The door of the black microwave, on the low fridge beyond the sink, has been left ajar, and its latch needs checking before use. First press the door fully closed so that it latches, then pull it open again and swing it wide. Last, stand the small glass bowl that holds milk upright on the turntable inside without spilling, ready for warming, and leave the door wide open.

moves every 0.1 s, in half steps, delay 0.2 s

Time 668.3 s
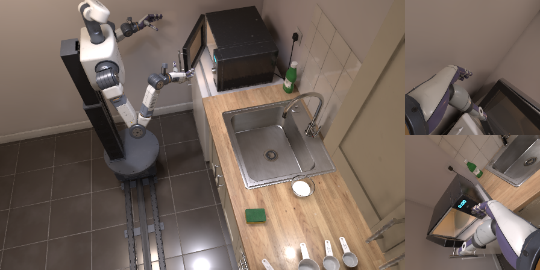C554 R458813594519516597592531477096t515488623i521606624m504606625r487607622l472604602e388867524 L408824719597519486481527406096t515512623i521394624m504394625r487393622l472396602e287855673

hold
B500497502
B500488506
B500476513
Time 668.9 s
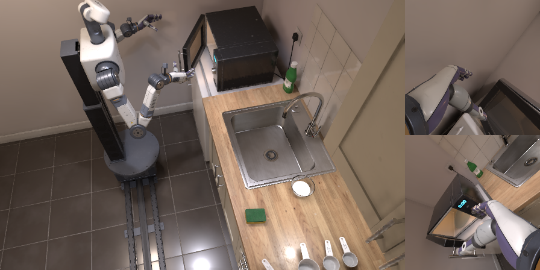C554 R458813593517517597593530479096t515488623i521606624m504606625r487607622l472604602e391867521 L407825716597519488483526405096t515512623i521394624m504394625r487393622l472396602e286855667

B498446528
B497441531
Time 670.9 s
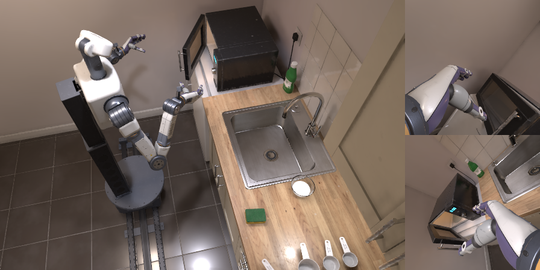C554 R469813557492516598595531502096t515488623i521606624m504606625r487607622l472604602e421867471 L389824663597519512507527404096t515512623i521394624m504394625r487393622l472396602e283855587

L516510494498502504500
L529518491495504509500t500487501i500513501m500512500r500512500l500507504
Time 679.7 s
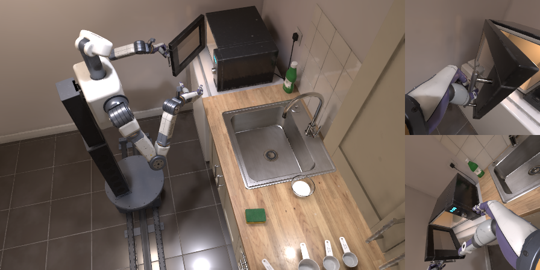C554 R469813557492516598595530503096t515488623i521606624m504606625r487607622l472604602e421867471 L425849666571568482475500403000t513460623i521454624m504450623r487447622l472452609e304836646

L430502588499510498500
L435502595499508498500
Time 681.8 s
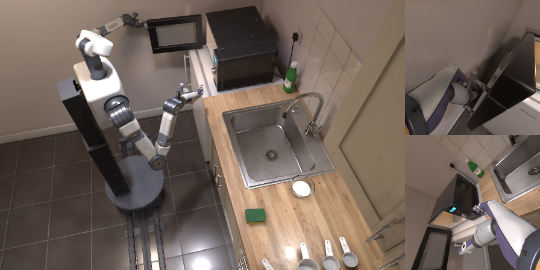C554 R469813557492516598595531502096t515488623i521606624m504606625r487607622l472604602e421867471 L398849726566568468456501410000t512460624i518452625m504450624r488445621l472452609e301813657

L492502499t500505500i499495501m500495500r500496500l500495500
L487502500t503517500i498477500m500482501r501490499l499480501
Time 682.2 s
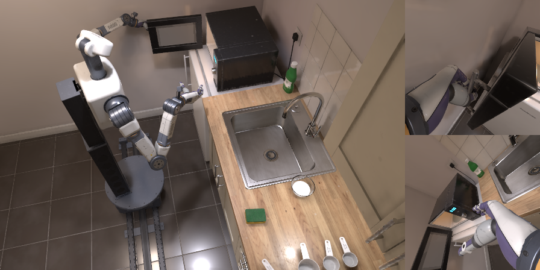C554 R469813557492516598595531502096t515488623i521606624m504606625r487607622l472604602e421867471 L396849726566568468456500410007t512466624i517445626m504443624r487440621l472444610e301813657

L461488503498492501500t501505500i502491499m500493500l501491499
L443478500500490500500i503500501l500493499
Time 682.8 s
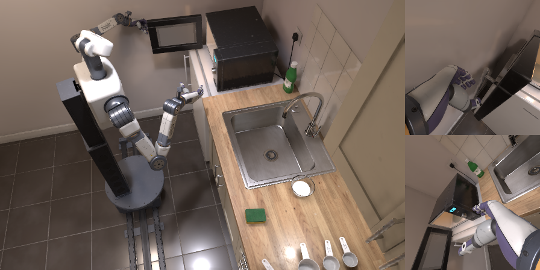C554 R469813557492516598595531503096t515488623i521606624m504606625r487607622l472604602e421867471 L383843724568569475465501406036t514479624i521427625m504428625r487427622l473422608e289814650

L474494415526506510500l500503501
L488508404533508512500
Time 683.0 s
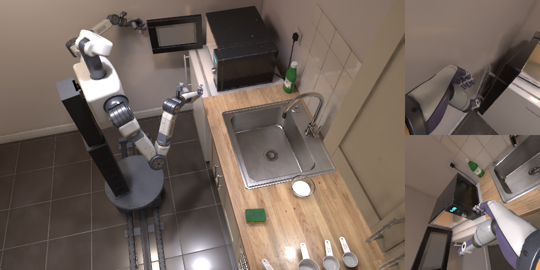C554 R469813557492516598595531502096t515488623i521606624m504606625r487607622l472604602e421867471 L376840716566573482465508407036t514479624i521427625m504428625r488427622l473423609e283817643

L494518401536510512500e464558416
L500522402537512511500e475560417
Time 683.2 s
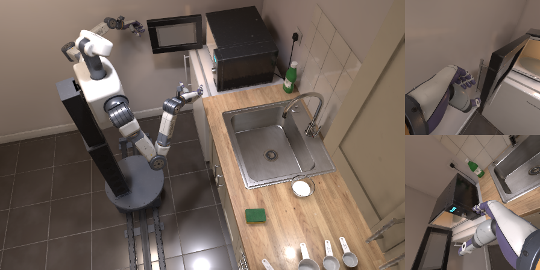C554 R469813557492516598595531502096t515488623i521606624m504606625r487607622l472604602e421867471 L375841709563576487463515408036t514479624i521427625m504428625r488427622l473425609e277820635

L509520410536514512500e482546427
L527514423536514512500e489530452
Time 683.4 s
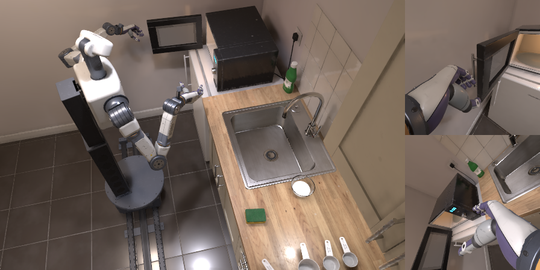C554 R469813557492516598595531502096t515488623i521606624m504606625r487607622l472604602e421867471 L374844699560580496459526413036t514479624i521427625m504428625r488427622l473425609e274827626

L547508441536512512500
L573502460536512512500
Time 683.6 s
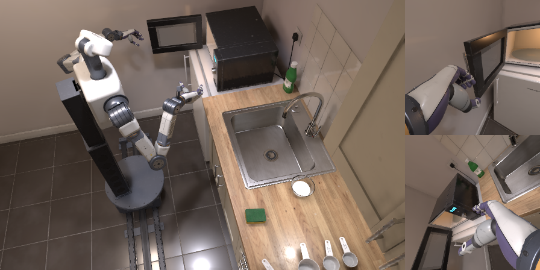C554 R469813557492516598595531502096t515488623i521606624m504606625r487607622l472604602e421867471 L376845691557582504454535419036t514479624i521427625m504428625r488427622l473425609e273830621

L592496476536512512500t501500500
L601492484539512512500
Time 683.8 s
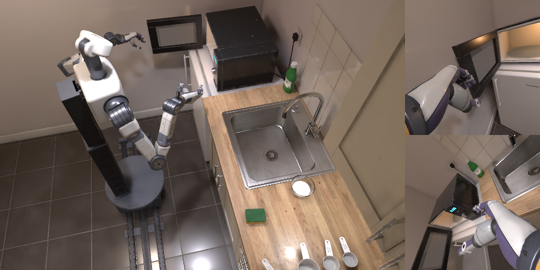C554 R469813557492516598595531502096t515488623i521606624m504606625r487607622l472604602e421867471 L383846687554584512449543426036t514479624i521427625m504428625r488427622l473425609e275834621

L604492487539512512500
L604492487536512512500
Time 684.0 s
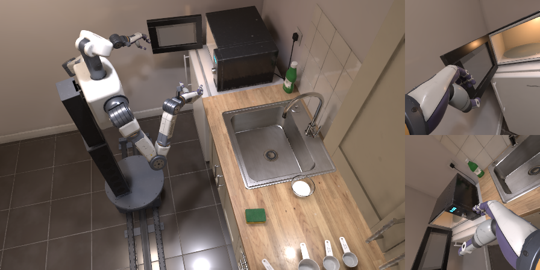C554 R469813557492516598595531502096t515488623i521606624m504606625r487607622l472604602e421867471 L393845685551583521444551434036t515479624i521427625m504428625r488427622l473425609e281838626

L604492487536512512500
L595494489535510510500
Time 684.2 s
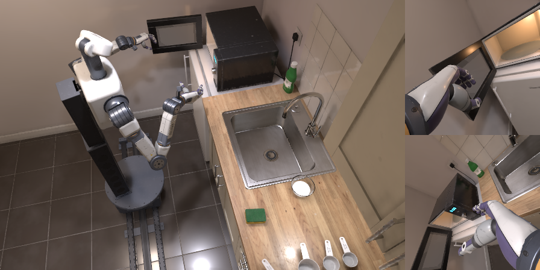C554 R469813557492516598595531502096t515488623i521606624m504606625r487607622l472604602e421867471 L406844684548582532438557446036t515479624i521427625m504428625r488427622l473425609e289841631

L579496492529508510500
L556496493521506506500
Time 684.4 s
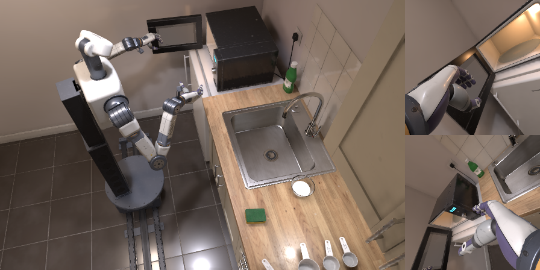C554 R469813557492516598595531502096t515488623i521606624m504606625r487607622l472604602e421867471 L413843683547580539435560454036t515479624i521427625m504428625r488427622l473425609e297844635

L536496494513506503500
L516500497506504501500
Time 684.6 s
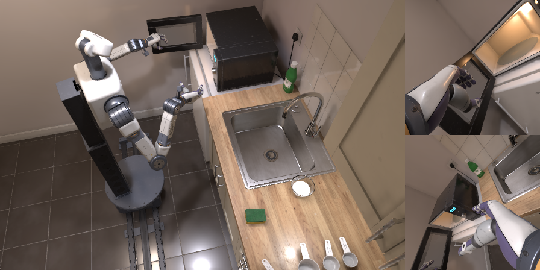C554 R469813557492516598595531502096t515488623i521606624m504606625r487607622l472604602e421867471 L420843682546577544433562460036t515479624i521427625m504428625r488427622l473425609e303846638

hold
hold
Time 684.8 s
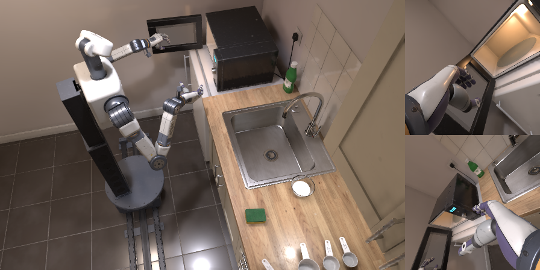C554 R469813557492516598595531502096t515488623i521606624m504606625r487607622l472604602e421867471 L422843682546576545432563463036t515479624i521427625m504428625r488427622l473425609e305846638

L500500500
hold
B500499498
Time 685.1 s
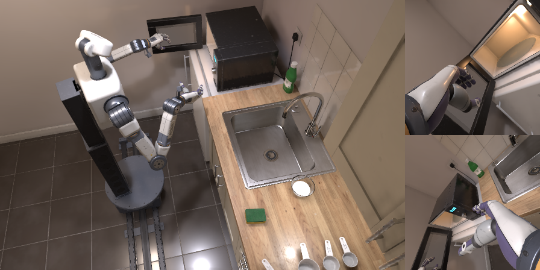C554 R469813557492516598595531502096t515488623i521606624m504606625r487607622l472604602e421867471 L422843682546576545432563463036t515479624i521427625m504428625r488427622l473425609e305846638

B498493492
B496485482
B494477473
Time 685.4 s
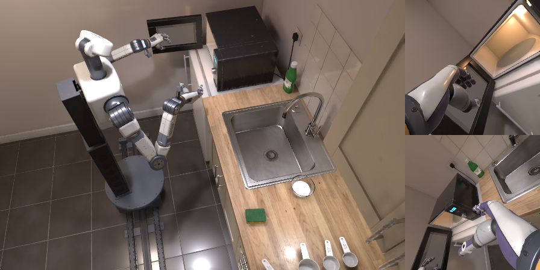C554 R469813556493516598595531502096t515488623i521606624m504606625r487607622l472604602e421867469 L423843682546576545432563463036t515479624i521427625m504428625r488427622l473425609e306846638

B492470464
B491462456
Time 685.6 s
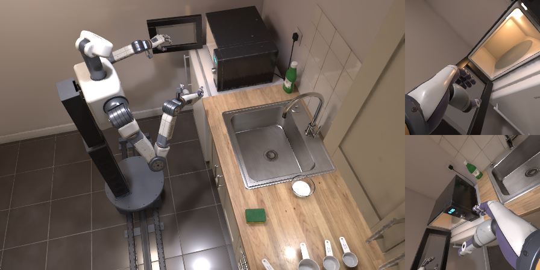C554 R471813549496517599595530499096t515488623i521606624m504606625r487607622l472604602e420867462 L428843676548577543431563465036t515479624i521427625m504428625r488427622l473425609e312846634

B492455450
B492448443
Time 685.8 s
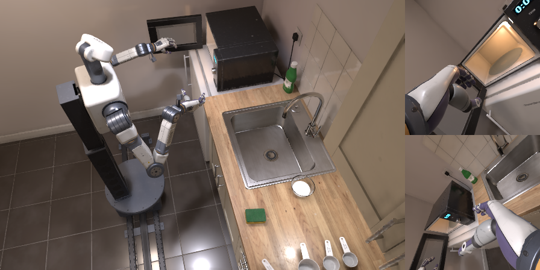C554 R475813529504516599595531491096t515488623i521606624m504606625r487607622l472604602e417867449 L442843659551576539428563471036t515479624i521427625m504428625r488427622l473425609e321846629

B493443437
B496439433
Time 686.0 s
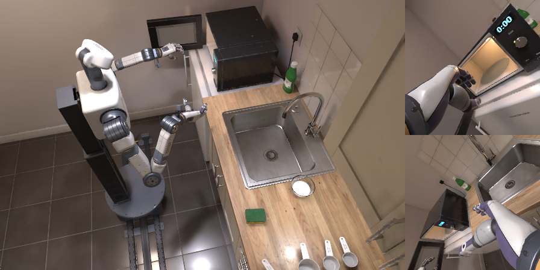C554 R477813514510516598594530486096t515488623i521606624m504606625r487607622l472604602e414867433 L453843645553576536426563475036t515479624i521427625m504428625r488427622l473425609e333846620

B499434429
B502431427
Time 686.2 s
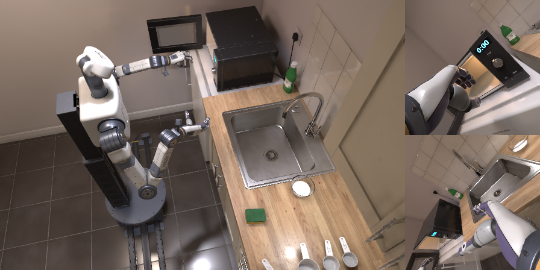C554 R481813488519516597592531476096t515488623i521606624m504606625r487607622l472604602e410867414 L469843622557576531424563483036t515479624i521427625m504428625r488427622l473425609e348846608

B506430426
B510432428
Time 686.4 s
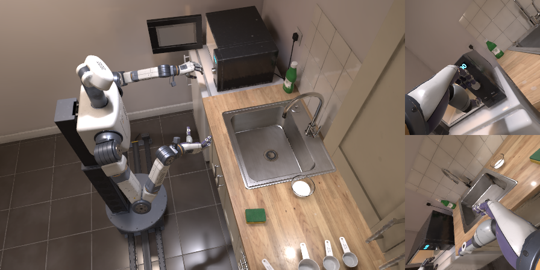C554 R483813460530516594589530466096t515488623i521606624m504606625r487607622l472604602e404867393 L486843594560576524423563491036t515479624i521427625m504428625r488427622l473425609e365846593

B513433428
B516439431
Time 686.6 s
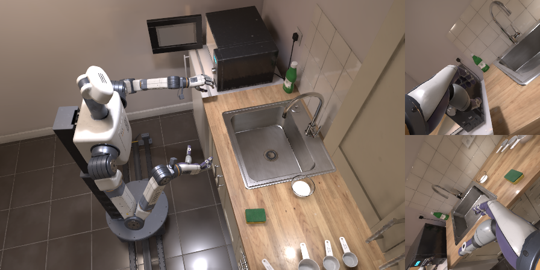C554 R483813431540516590585531457096t515488623i521606624m504606625r487607622l472604602e398867374 L502843564562576518422563500036t515479624i521427625m504428625r488427622l473425609e382846577

L497500503500500500500 B519443435
B520449440
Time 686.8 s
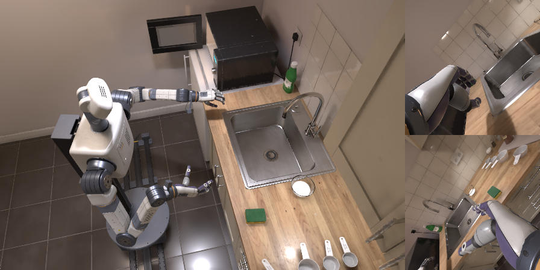C554 R482813403550516585580531448096t515488623i521606624m504606625r487607622l472604602e392867357 L515843533563576511423563508036t515479624i521427625m504428625r488427622l473425609e398846560

L500500503 B519455446
B518462453
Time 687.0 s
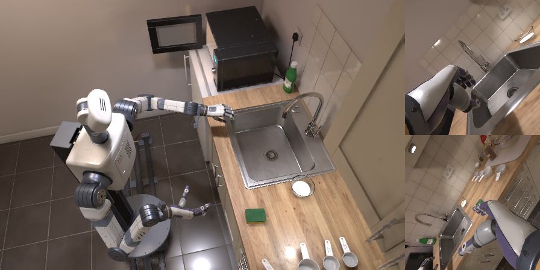C554 R480813374560516579573531439096t515488623i521606624m504606625r487607622l472604602e387867342 L528843499564577504424563518036t515479624i521427625m504428625r488427622l473425609e411846545

B517469460
B514477468
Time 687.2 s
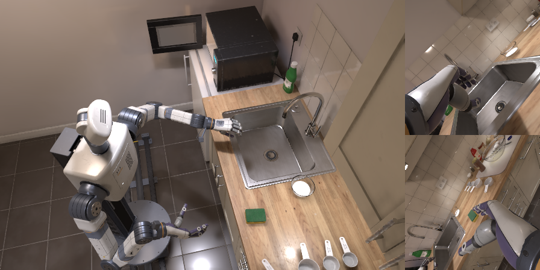C554 R477813356565516574568531433096t515488623i521606624m504606625r487607622l472604602e382867332 L534843477564577499426563523036t515479624i521427625m504428625r488427622l473425609e421846532

B511483476
B507490486
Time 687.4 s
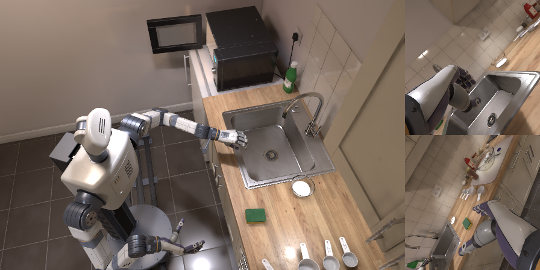C554 R475813345569516571564531430096t515488623i521606624m504606625r487607622l472604602e379867325 L538843463564577496427563527036t515479624i521427625m504428625r488427622l473425609e428846523

hold
hold
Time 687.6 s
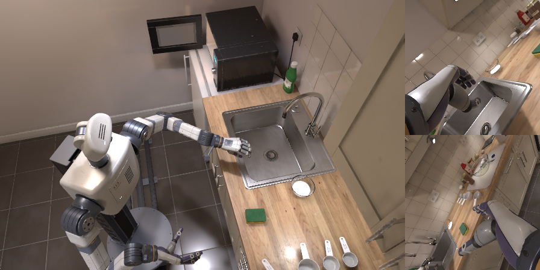C554 R474813340571516569563531429096t515488623i521606624m504606625r487607622l472604602e377867322 L540843457564577494428563529036t515479624i521427625m504428625r488427622l473425609e432846518

hold
hold
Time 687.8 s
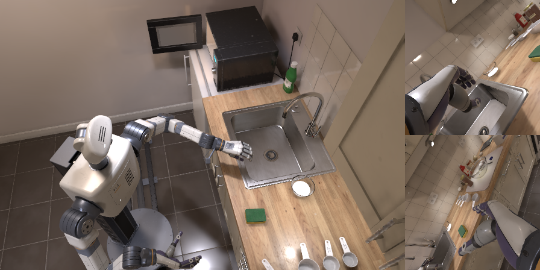C554 R474813340571516569563531428096t515488623i521606624m504606625r487607622l472604602e377867322 L540843456564577494428563529036t515479624i521427625m504428625r488427622l473425609e432846518

hold
hold
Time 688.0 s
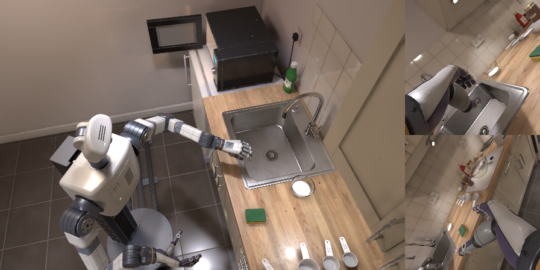C554 R474813341571516569563530428096t515488623i521606624m504606625r487607622l472604602e377867322 L540843457564576494428563529036t515479624i521427625m504428625r488427622l473425609e431846519

hold
hold
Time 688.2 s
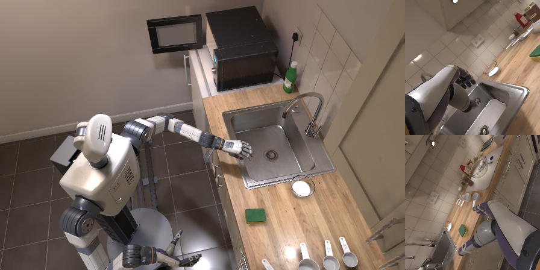C554 R474813340571516569563531428096t515488623i521606624m504606625r487607622l472604602e377867322 L540843456564577494428563529036t515479624i521427625m504428625r488427622l473425609e432846519

L510500497
L522500489
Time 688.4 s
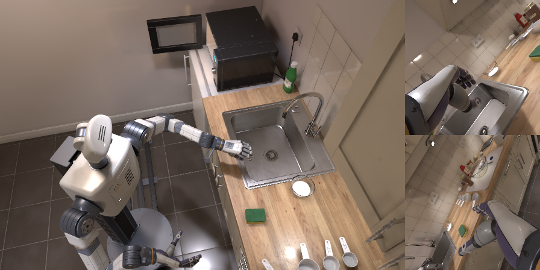C554 R474813340571516569563531428096t515488623i521606624m504606625r487607622l472604602e377867322 L540843456564577494428563529036t515479624i521427625m504428625r488427622l473425609e432846519

L542500478
L560500472
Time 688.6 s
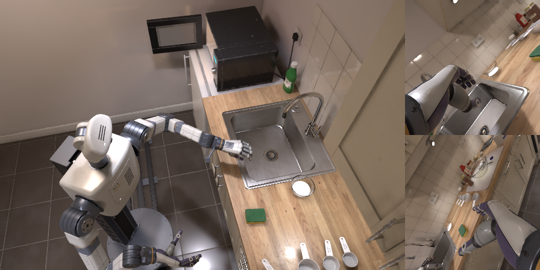C554 R474813340571516569563531428096t515488623i521606624m504606625r487607622l472604602e377867322 L542843455564576494428563529036t515479624i521427625m504428625r488427622l473425609e434846518

L578498462
L589498458
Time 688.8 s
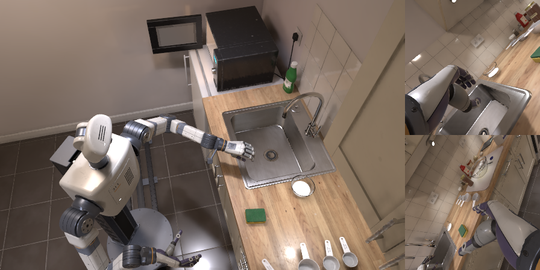C554 R474813340571516569563531428096t515488623i521606624m504606625r487607622l472604602e377867322 L546843453564577494428563529036t515479624i521427625m504428625r488427622l473425609e439847514

L597498454
L598498453499500498500
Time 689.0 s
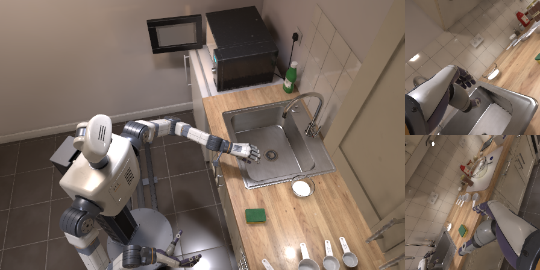C554 R474813340571516569563531428096t515488623i521606624m504606625r487607622l472604602e377867322 L554843449564577494428563529036t515479624i521427625m504428625r488427622l473425609e448848508

L597498451
L596498452
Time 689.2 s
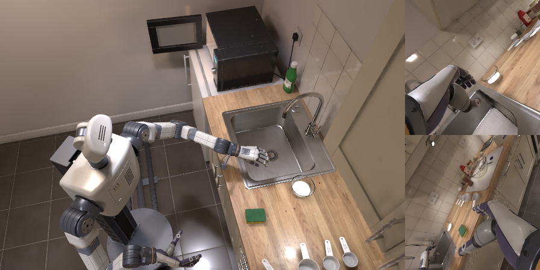C554 R474813340571516569563531428096t515488623i521606624m504606625r487607622l472604602e377867322 L564843444564577494427563529036t515479624i521427625m504428625r488427622l473425609e456848501

L585498459500500497500
L572498464
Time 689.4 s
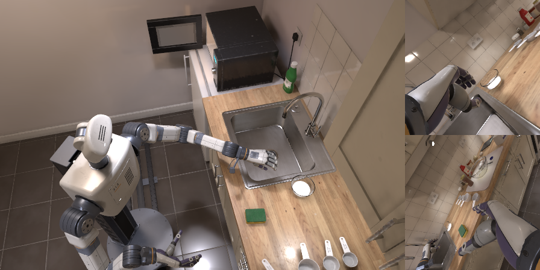C554 R474813340571516569563531428096t515488623i521606624m504606625r487607622l472604602e377867322 L576842438564577494428563529036t515479624i521427625m504428625r488427622l473425609e463847493

L549500475
L531500485
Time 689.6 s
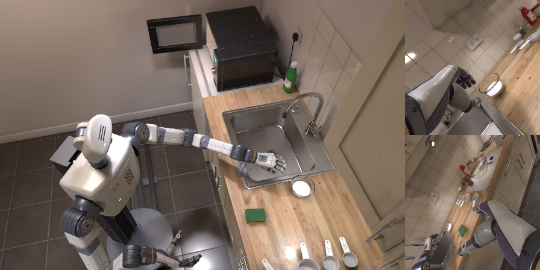C554 R474813340571516569563531428096t515488623i521606624m504606625r487607622l472604602e377867322 L582842435564576494428563529036t515479624i521427625m504428625r488427622l473425609e468845487

L515500493
hold
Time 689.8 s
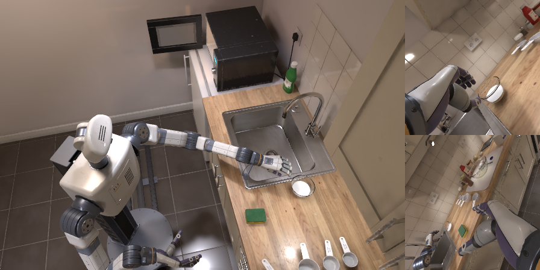C554 R474813340571516569563531428096t515488623i521606624m504606625r487607622l472604602e377867322 L587842432565576494428563529036t515479624i521427625m504428625r488427622l473425609e471844484

hold
hold
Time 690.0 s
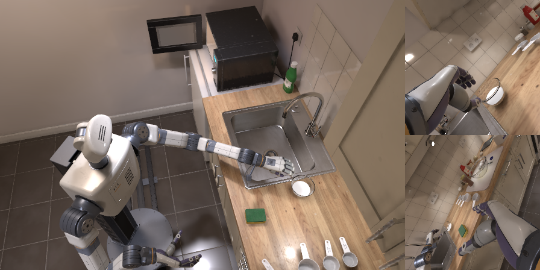C554 R474813340571516569563531428096t515488623i521606624m504606625r487607622l472604602e377867322 L588842432565576494428564529036t515479624i521427625m504428625r488427622l473425609e471844483

L507510499
L517522496
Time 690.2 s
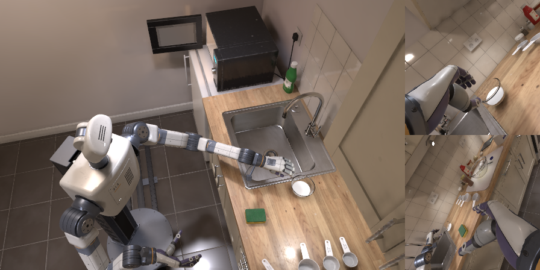C554 R474813340571516569563531428096t515488623i521606624m504606625r487607622l472604602e377867322 L588842432565576494428564529036t515479624i521427625m504428625r488427622l473425609e471844483

L529540491500502500500
L538552489
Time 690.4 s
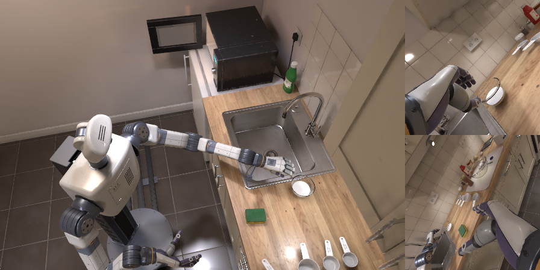C554 R474813340571516569563531428096t515488623i521606624m504606625r487607622l472604602e377867322 L590845431565576493428564529036t515479624i521427625m504428625r488427622l473425609e472844482

L535558492
L526556494
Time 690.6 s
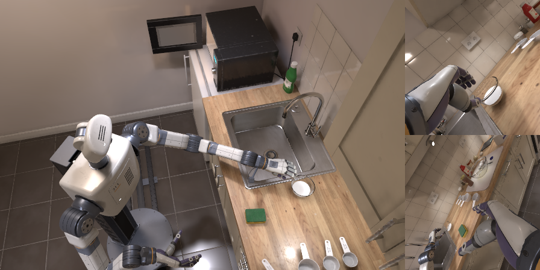C554 R474813340571516569563531428096t515488623i521606624m504606625r487607622l472604602e377867322 L594851430565576493429564529036t515479624i521427625m504428625r488427622l473425609e473843479

L517550496
L513544497
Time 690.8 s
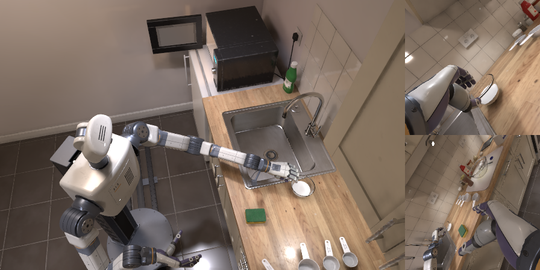C554 R474813340571516569563531428096t515488623i521606624m504606625r487607622l472604602e377867322 L596855430565576493429564529036t515479624i521427625m504428625r488427622l473425609e474843476

L509534498
L504522499
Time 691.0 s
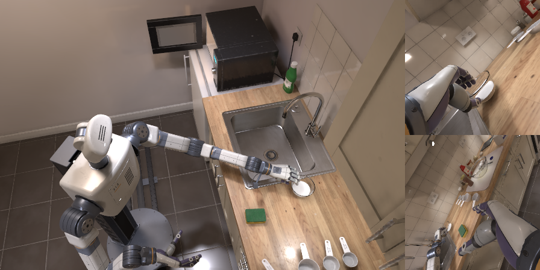C554 R474813340571516569563531428096t515488623i521606624m504606625r487607622l472604602e377867322 L598861429565576493429564529036t515479624i521427625m504428625r488427622l473425609e474844474

L502510499
hold
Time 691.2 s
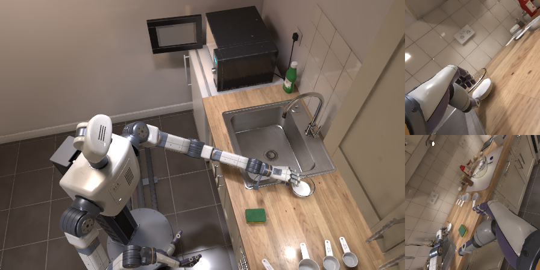C554 R474813340571516569563531428096t515488623i521606624m504606625r487607622l472604602e377867322 L598862429565576493429564529036t515479624i521427625m504428625r488427622l473425609e474844472

hold
hold
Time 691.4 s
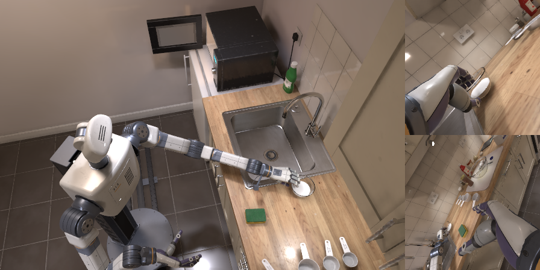C554 R474813340571516569563531428096t515488623i521606624m504606625r487607622l472604602e377867322 L598863429565576493429564529036t515479624i521427625m504428625r488427622l473425609e474844472

Lt500496500i500505500m500505500r499505500l500504500
hold
Lt500496500i500505500m500505500r500505500l500504500
Lt500497500i500505500m500505500r500505500l500505500
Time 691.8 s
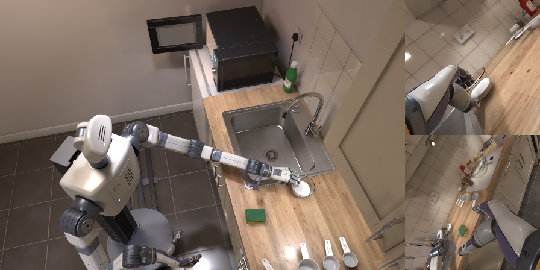C554 R474813340571516569563531428096t515488623i521606624m504606625r487607622l472604602e377867322 L598863429565576493429564529032t515477624i521430626m504430625r487429622l473427609e474844472

Lt500497500i500505500m500505500r500505500l500505500
Lt500497500i500506500m500505500r500505500l500505500
